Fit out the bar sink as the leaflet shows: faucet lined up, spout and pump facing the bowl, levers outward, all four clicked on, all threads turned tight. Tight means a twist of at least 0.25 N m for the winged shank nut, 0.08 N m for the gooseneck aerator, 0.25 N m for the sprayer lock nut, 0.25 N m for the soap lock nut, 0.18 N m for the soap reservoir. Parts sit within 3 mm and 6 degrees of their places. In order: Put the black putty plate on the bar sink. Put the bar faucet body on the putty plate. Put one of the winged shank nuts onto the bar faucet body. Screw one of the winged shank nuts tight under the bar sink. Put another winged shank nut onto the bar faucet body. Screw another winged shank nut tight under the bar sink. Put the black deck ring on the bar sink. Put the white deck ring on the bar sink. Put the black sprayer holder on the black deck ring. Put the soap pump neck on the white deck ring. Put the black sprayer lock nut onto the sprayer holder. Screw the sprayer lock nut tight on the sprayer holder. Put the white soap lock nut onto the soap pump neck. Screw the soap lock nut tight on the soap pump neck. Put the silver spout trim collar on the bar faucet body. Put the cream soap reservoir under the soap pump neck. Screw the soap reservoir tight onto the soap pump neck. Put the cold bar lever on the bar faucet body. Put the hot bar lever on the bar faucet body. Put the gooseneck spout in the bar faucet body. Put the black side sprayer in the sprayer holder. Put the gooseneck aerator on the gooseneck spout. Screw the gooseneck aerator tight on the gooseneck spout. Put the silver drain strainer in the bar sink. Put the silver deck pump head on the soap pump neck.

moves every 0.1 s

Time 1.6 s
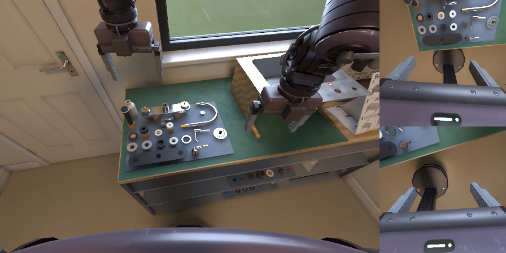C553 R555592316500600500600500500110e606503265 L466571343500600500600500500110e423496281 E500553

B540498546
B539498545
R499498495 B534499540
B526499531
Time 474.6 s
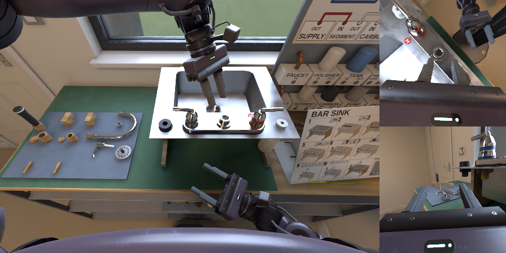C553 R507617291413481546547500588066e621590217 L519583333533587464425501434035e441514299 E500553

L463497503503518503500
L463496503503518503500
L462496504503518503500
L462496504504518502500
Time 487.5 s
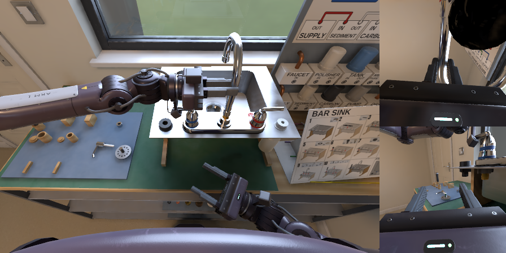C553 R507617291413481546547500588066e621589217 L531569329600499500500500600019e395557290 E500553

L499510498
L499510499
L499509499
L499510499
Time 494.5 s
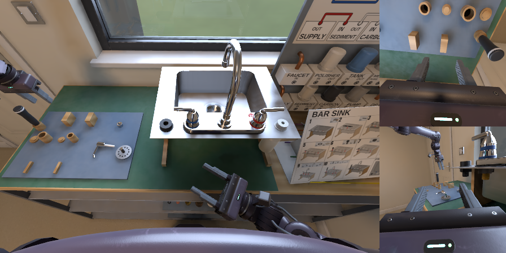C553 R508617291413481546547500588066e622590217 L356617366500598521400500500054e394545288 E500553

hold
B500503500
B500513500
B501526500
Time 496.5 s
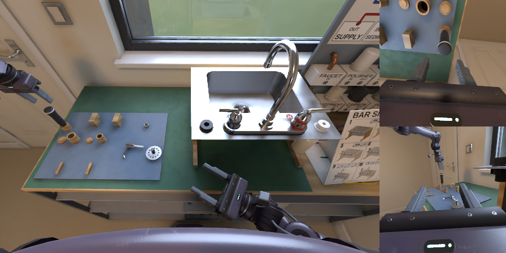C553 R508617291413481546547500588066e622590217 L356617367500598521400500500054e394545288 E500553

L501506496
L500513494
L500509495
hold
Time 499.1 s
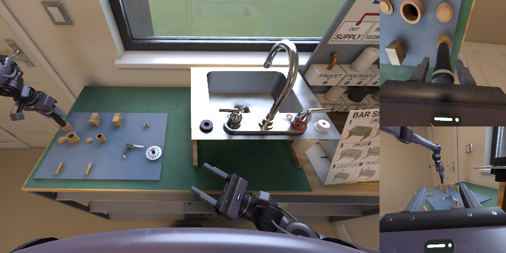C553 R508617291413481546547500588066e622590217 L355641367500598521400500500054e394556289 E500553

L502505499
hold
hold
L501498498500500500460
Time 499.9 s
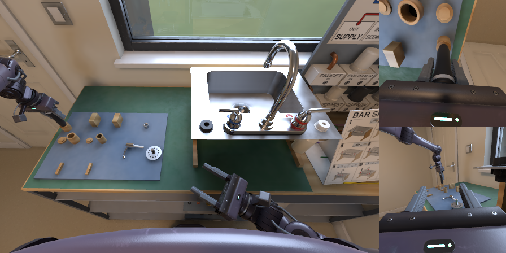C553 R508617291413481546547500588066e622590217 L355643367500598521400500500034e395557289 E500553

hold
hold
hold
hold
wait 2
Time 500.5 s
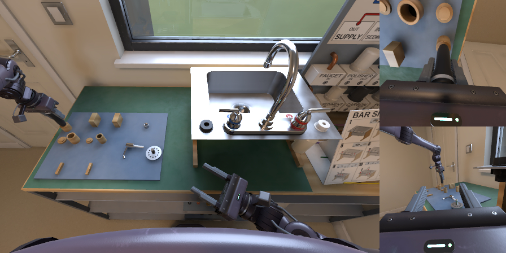C553 R508617291413481546547500588066e622590217 L355643367500598522400500500032e394557289 E500553

hold
hold
L502498498
hold
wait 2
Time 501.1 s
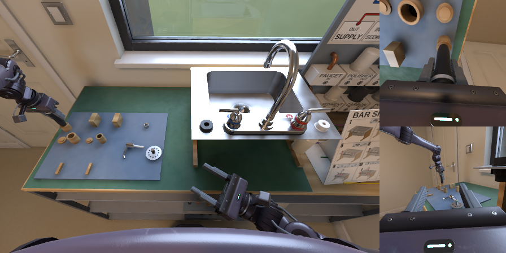C553 R508617291413481546547500588066e622590217 L355642367500598522400500500032e394557288 E500553

L501492499
L501486499
L502480498
L504475497
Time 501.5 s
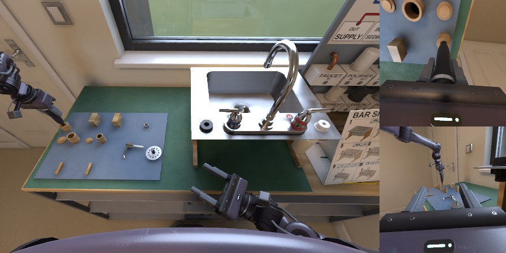C553 R508617291413481546547500588066e622590217 L355636367500598522400500500032e393554288 E500553

L511473496500501500500
L519474494499502500500
L530476491500504500500
L540479489500505500500
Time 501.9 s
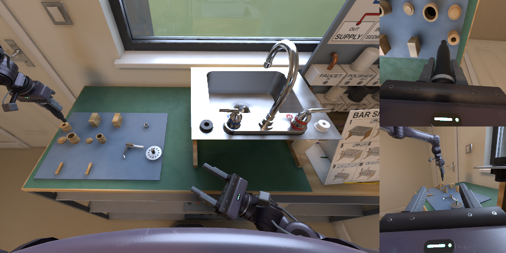C553 R508617291413481546547500588066e622590217 L365626364500598522400499504032e386548280 E500553

L546481488500506500500
L550483488500507500500
L551484488500507499500
L551484488499507499500e498490494
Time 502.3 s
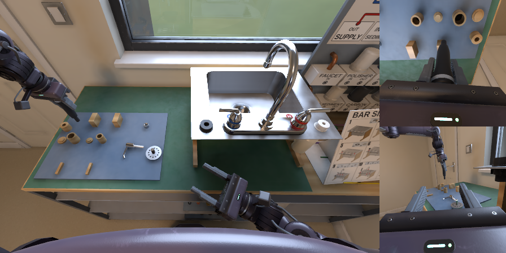C553 R508617291413481546547500588066e622590218 L387618360502597522401499514032e381546271 E500553

L551483488499507500500e501484498
L550483487500507500500e502484499
L550483487500507499500e504483501
L550483487499507499500e507484506
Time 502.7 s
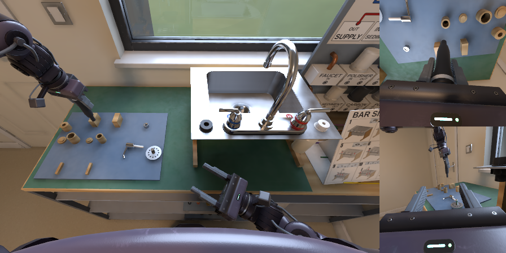C553 R507617291413481546547500588066e621590218 L409611354505598521403499525032e381539270 E500553

L550483488499507500500e509483508
L550484488500507500500e510484509
L550483487500507500500e511485510
L550483487500507499500e514481511
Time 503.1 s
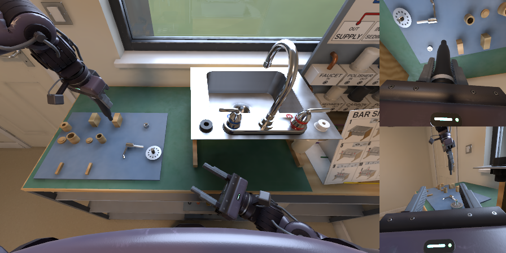C553 R507617291413481546547500588066e621590217 L431604349507598520406499535032e385532273 E500553

L549484487500507499500e516481512
L549484487500507500500e518483514
L550483488500507500500e522478514
L549483488500507500500e524478514
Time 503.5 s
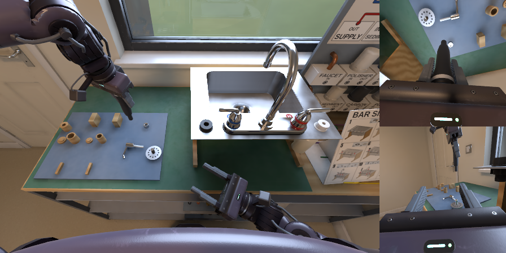C553 R507617291413481546547500588066e621590217 L453597344509598520411499545032e393523279 E500553

L549483487500507500500e524483514
L549484487500507499500e525486515
L549484487500507499500e527486515
L549483487500507500500e531481511
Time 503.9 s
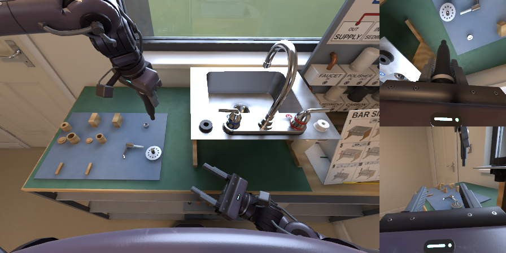C553 R507617291413481546547500588066e621590217 L475590339511598519416499554032e403516285 E500553

L549483488500507500500e535478508
L549483488500507499500e535482507
L548483487500507499500e534487508
L547484487500507500500e535489508
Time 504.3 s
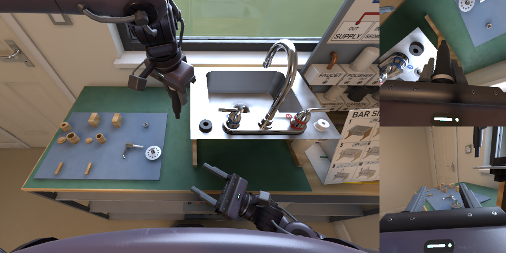C553 R507617291413481546547500588066e621590218 L496583334513598517422499563032e419507288 E500553

L546485488500506500500
L543488489500506500500
L534494491500505499500
L523500493500504499500
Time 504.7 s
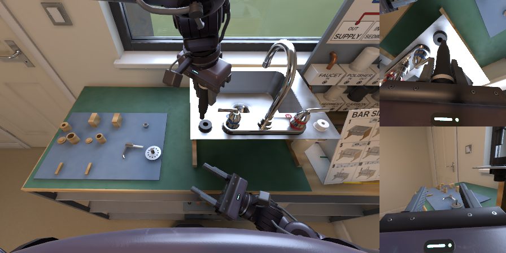C553 R507617291413480546547500588066e620590218 L514579330514598516428499569032e433504291 E500553

L511505495
L503506497
L500504498
hold
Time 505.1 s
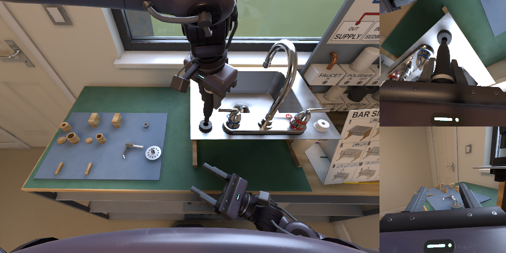C553 R507617291413481546547500588066e621590217 L516582329515598516428500570032e436505292 E500553

hold
L499499499
hold
hold
L498499499
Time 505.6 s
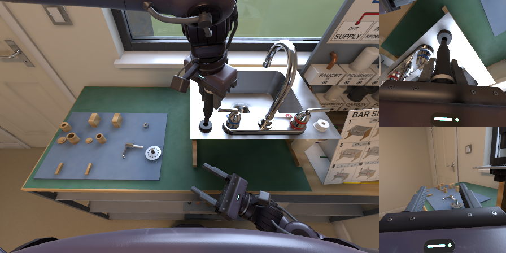C553 R507617291413481546547500588066e621590218 L516582329515598516428499570032e436505292 E500553

L496500500
hold
hold
hold
L499502498
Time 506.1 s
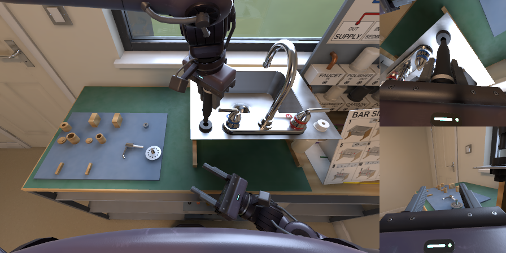C553 R507617291413481546547500588066e621590217 L515582330515598516428500570032e435505292 E500553

L499505498
L499507499
L500508499
L500508499
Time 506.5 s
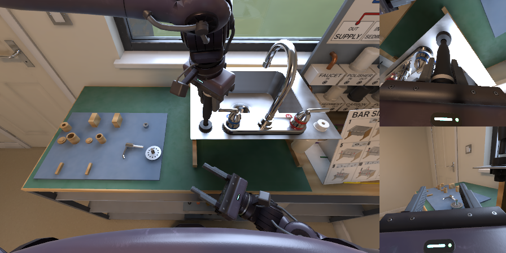C553 R507617291413481546547500588066e621590218 L516585330515598516428500570032e436506293 E500553

L499507499
L498504498501500499500
L498502498
L499501499
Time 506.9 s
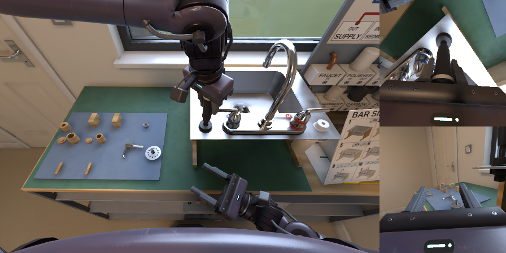C553 R507617291413481546547500588066e621590217 L516588330515597516429499570032e435508294 E500553

hold
hold
hold
L498503498
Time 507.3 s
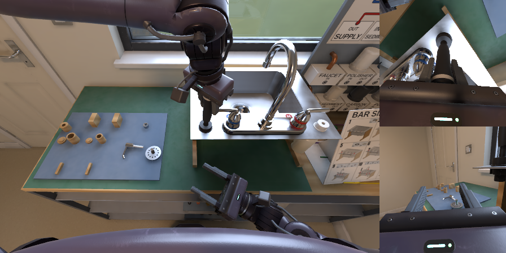C553 R507617291413481546547500588066e621590217 L516588330515597516428500570032e435508294 E500553

L498507498
L499510499
L499511499
L499508499
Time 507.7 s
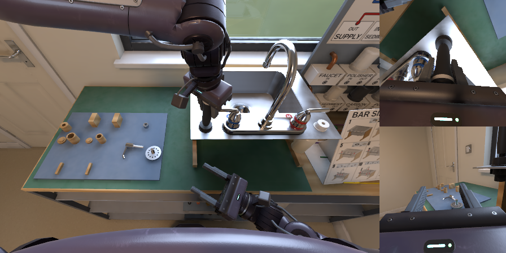C553 R507617291413481546547500588066e621590218 L516592330515597516428499570032e435510296 E500553

L499504499500500500513
hold
hold
hold
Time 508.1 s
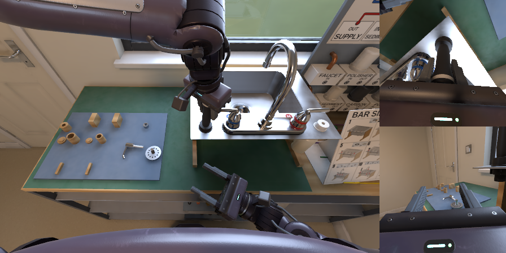C553 R507617291413481546547500588066e621590217 L516594330515598516428499570032e435510296 E500553

hold
hold
hold
L499493499
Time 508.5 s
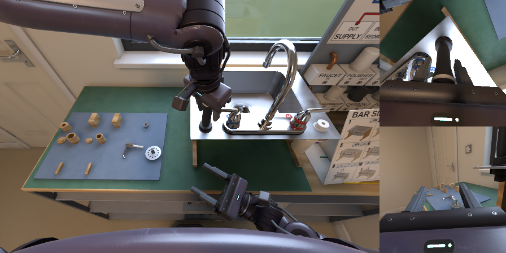C553 R507617291413481546547500588066e621590218 L516593330515598516428499570045e435510296 E500553

L499486498
L499480498e501489492
L499476499
L499478499
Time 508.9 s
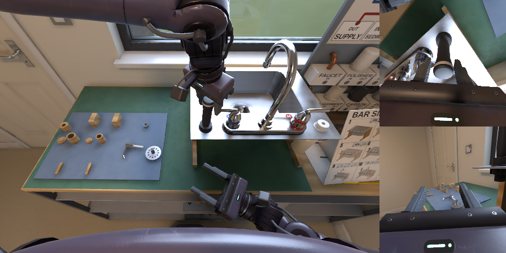C553 R507617291413480546547500588066e621590218 L516585330515597516428499570045e435506293 E500553

L499484498
L498491499
hold
hold
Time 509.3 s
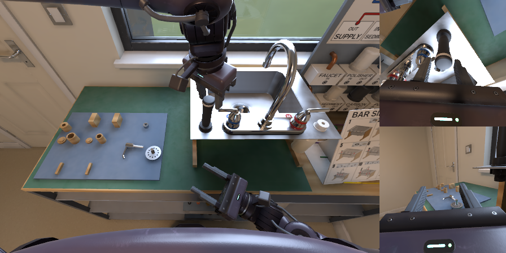C553 R507617291413481546547500588066e621590218 L516581330515597516428500570045e435504292 E500553

hold
L500491499501501499493
L499481499502501498500
L495473502503502496500
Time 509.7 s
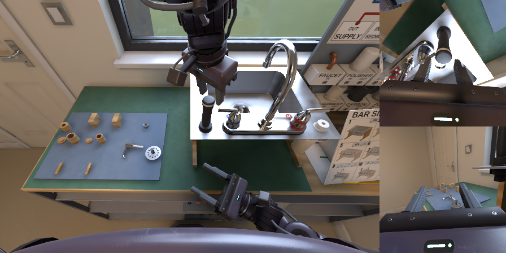C553 R507617291413480546547500588066e621590217 L516577330517597518429499570045e434503290 E500553

L489470505504502495500
L479474510505502495500
L470482516505503495500
L461491521505503494500
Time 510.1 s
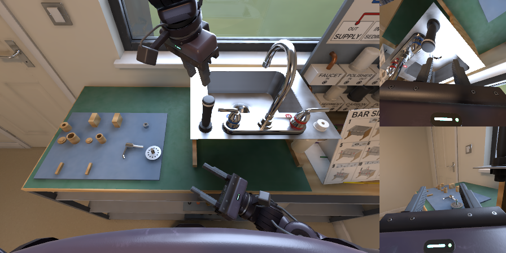C553 R507617291413481546547500588066e621590218 L508566335525594524432500573038e422503286 E500553

L456497523505503494500
L454499524505503494500e459515487
L455499523506502494500e462516485
L458502521506502494500e465519486
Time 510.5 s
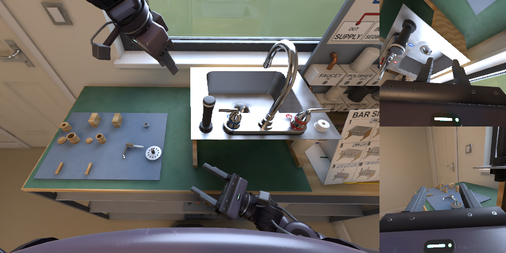C553 R507617291413481546547500588066e621590217 L486566347536588531435500576038e404509280 E500553

L461507520505503494500e469521488
L466517518505503494500
L472527515505502494500
L478537512505502494500
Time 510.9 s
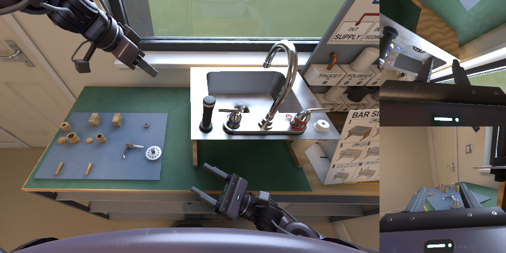C553 R507617291413481546547500588066e621590218 L472575355545582535439500579038e391520275 E500553

L482543509505503494500
L484545508505503493500
L485546508505502493500
L485546508505502494500e490524495
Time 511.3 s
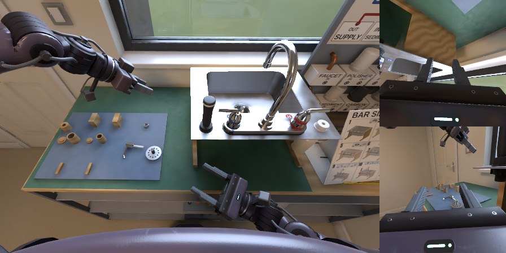C553 R507617291413481546547500588066e621590218 L465596359555574539442500581038e383534272 E500553

L484545508505503494500e493520496
L484545508505503493500
L484546508504502493500
L484546508504502493500
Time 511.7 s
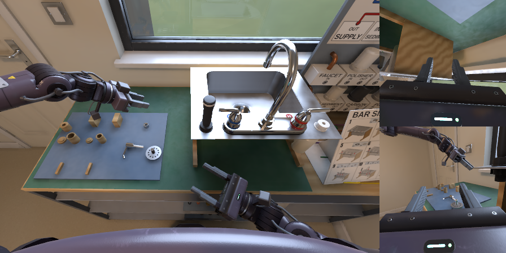C553 R507617291413481546547500588066e621590218 L458617363563566541445500584038e380543271 E500553

L485545508505503493500
L485545507505503493500
L486544507504502494500
L489539506503502495500
